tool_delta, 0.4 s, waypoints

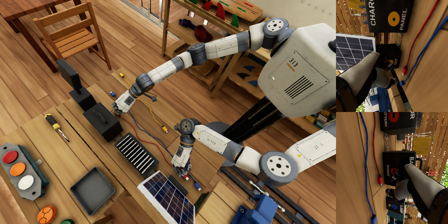R -207 733 415, -67 72 21, -29 1 -96, 14, tips 15 26 124, 15 67 126, 6 43 75, -10 40 67, -21 39 60. L 148 732 92, 44 70 -57, 79 0 61, 18, tips 15 -24 125, 15 -70 125, 6 -43 75, -10 -40 66, -22 -39 60. Base. Camera 791, 8 87 48, 100 -9 0

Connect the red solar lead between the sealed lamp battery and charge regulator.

R513511517500500500501t500500500i500500500m500500500l501500499 L501499500500500500501t500500500i500500501m500500500r500500500l500500500 B500500500
